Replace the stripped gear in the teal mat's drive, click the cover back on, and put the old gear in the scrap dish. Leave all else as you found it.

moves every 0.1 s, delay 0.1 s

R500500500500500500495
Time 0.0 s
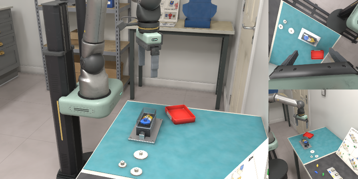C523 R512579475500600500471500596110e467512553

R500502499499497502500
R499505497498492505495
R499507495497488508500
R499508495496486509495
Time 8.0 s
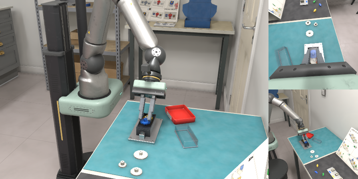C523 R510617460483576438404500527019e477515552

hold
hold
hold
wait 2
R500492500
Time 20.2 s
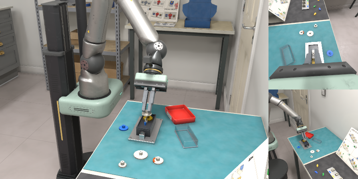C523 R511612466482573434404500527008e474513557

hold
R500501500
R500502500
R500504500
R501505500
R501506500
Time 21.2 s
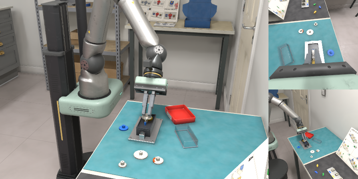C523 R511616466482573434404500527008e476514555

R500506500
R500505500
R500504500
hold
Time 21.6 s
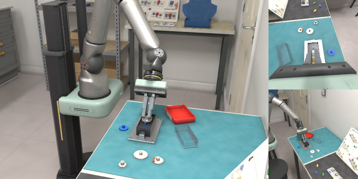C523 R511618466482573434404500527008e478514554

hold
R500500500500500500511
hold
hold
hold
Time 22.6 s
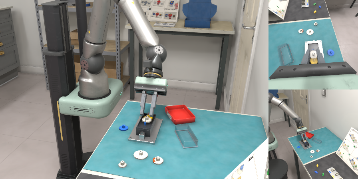C523 R511615466482573434404500527023e475513556

R467497504502491500500
R459508505503488500504
R464520504502489500500
R476527503502492500500
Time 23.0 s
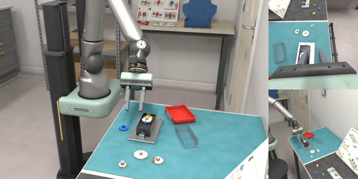C523 R498613467491575435401500513037e464510562

R488526503
R496520502
R500511501
hold
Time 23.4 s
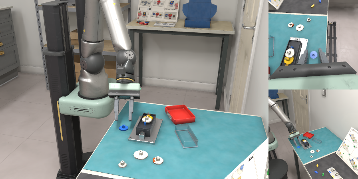C523 R491624469496576436400500506037e465511559

R500500500
hold
hold
hold
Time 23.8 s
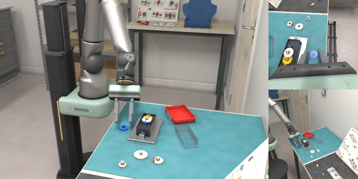C523 R491625468496576436400500506037e466511558

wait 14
R500504499500500500485
R500509499500500499482
R500510500
R500508500
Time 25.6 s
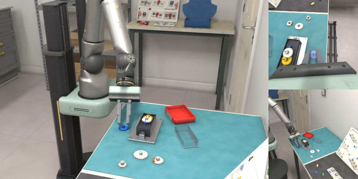C523 R491626468496576436400500506019e467512557

R500505500
hold
hold
R500500500500500500481
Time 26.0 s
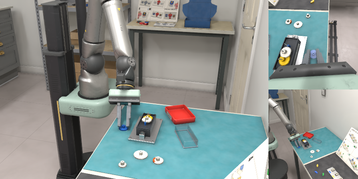C523 R491629468496576436400500506019e469512555

hold
hold
hold
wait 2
R500491500
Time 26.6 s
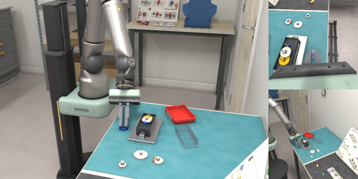C523 R491629468496576436400500506008e469512555

R502481499
R510471496500503501500
R521466491500507501500
R530468488500510500500
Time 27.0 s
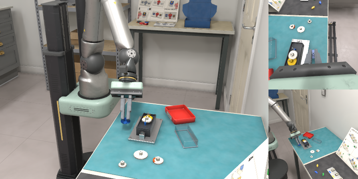C523 R495619467494576436400500510008e465511559

R533475486500511500500
R530484489500509500500
R522493492500507500500
R512504495500504500500
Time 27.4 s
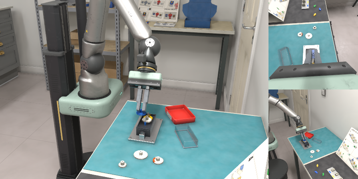C523 R507609462484576437403500524008e470512557

R506511497
R501509499
R500503500
hold
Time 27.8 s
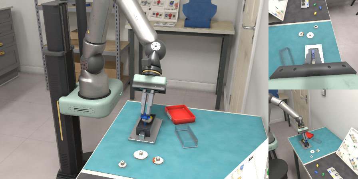C523 R510612460483576438403500526008e475514554

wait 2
R500501500
R500502500
R500503500
R500504500
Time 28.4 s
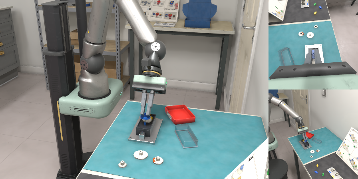C523 R510613461483576438403500526008e475514554

R500505500
R500505500
R500504500
R500504500
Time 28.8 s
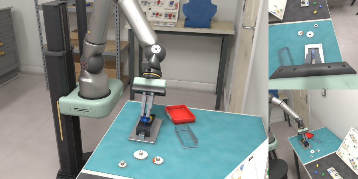C523 R510615460483576438403500526008e476514553

R500504500
R500504500
R500504500
R500504500
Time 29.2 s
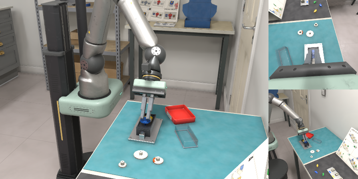C523 R510617460483576438403500526008e477515553

hold
hold
R500501500500501500511
hold
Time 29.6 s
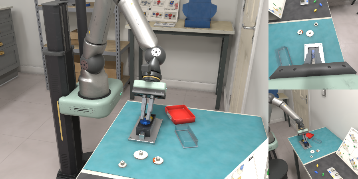C523 R510617460483576438404500526014e478515552

R500499500
R500491500
R501484500500499500506
R507480498500497500500
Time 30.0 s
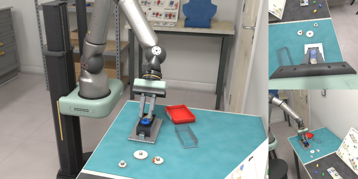C523 R510615460483576438404500527025e477515553

R516479496500495500515
R528489494500491500500
R537498491499487500516
R543504489499485500500
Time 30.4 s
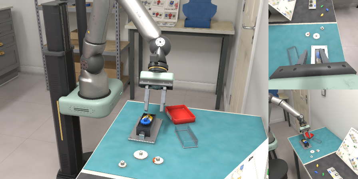C523 R519609458489576436401500516054e476514554

R545505489500484500515
R544507489500484500500
R539510491499486499504e513510484
R527518494499490499500
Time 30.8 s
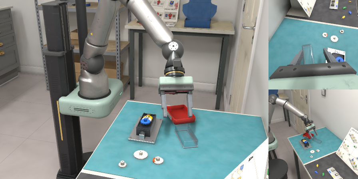C523 R538611453504576435400499492075e483518548

R515524496500494499500
R507522499
R502515500
R500508500
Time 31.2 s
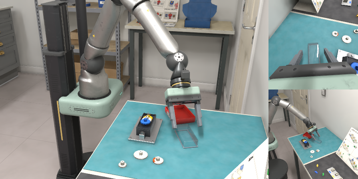C523 R544621452510576436401500485075e489522543

hold
hold
hold
R500507500500500500492
R500514500500500500487
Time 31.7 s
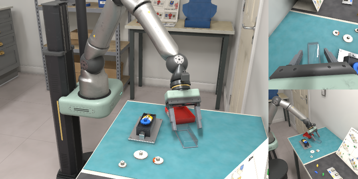C523 R544622452510576435401500485075e490523543

R500516500
R500513501
R499508500
hold
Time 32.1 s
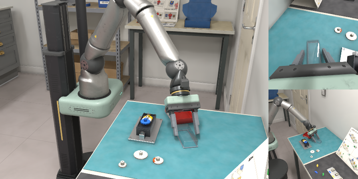C523 R544628452510576436401500485062e493525542

hold
R501500501500500500473
hold
R500500500
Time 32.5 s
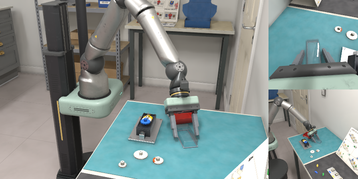C523 R544629452510576435401500485056e494525542

hold
hold
hold
R500492500
R498483501500501500500
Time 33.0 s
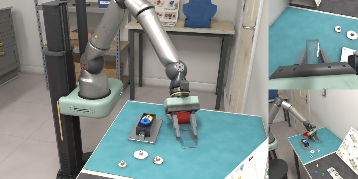C523 R544628452510576436401500485047e494525542

R490475504500504500500
R481472507500507500500
R470475512500510501500
R461481516500514501500
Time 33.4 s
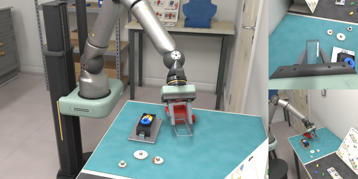C523 R538617454505576435400500493047e487520545

R458484517500516500500
R458485517500516500500
R461487515500514500500
R467490513500512501500
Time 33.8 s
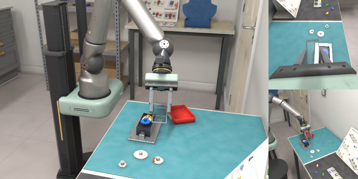C523 R520610462490576435401501515047e477514554

R477501509501509501500
R487512506501505500500
R494516502500502500500
R498514501
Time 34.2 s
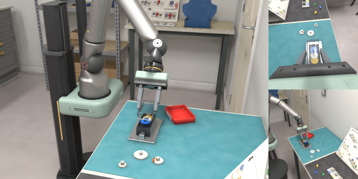C523 R511612466483576437403500526047e473513557

R500508500
R500502500
hold
hold
R500503500
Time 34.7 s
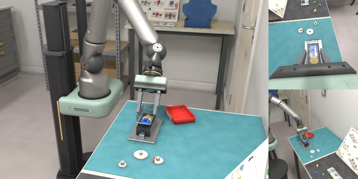C523 R511615466483576437404500526047e475513556

R501505500
R501507500
R500507500
R500506500
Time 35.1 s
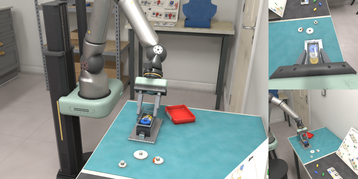C523 R511617466483576437404500526047e476514555

R500505500
R500506500
R500507500
R500509500
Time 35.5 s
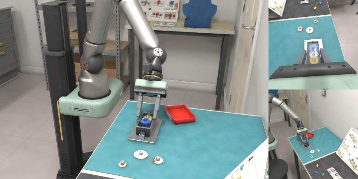C523 R511619466483576437404500526047e478514554

R500511500
R500511500
R500510500
R500506500
R500503500
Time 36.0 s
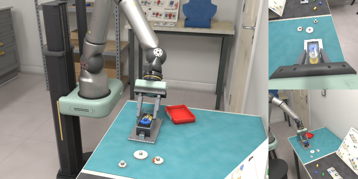C523 R511619466483575437404500526047e478514554

R500500500
R500499500
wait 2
R500499500500500500513
hold
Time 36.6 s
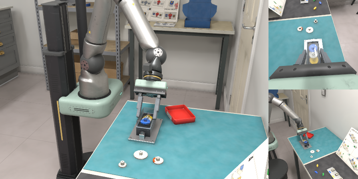C523 R511619466483576437404500526047e477514554

hold
hold
R500496500
R500488500
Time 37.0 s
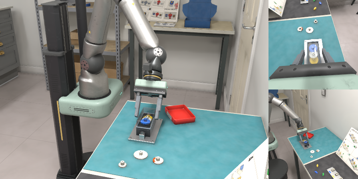C523 R511618466483576437404500526060e477514555

R501480498
R501476495
R502480486500498500495
R504490473500496500500
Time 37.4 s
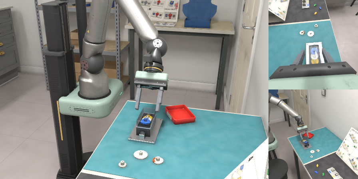C523 R512609464483576437403500526059e474513557

R507500463499495501494
R507506457499494501500
R508508454499493500494
R508509453498493500500
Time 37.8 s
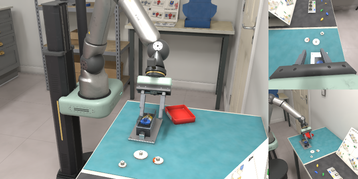C523 R514610447488575435402499518043e478516550

R508510454498493500495
R507511456499494499500
R506516464499495499500
R504523476499496500500
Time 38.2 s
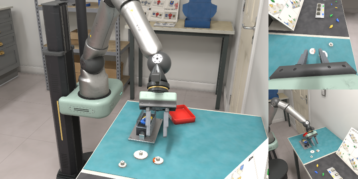C523 R517614427494574433400500509038e483523536

R503525488
R501520496
R500512500
R500506500
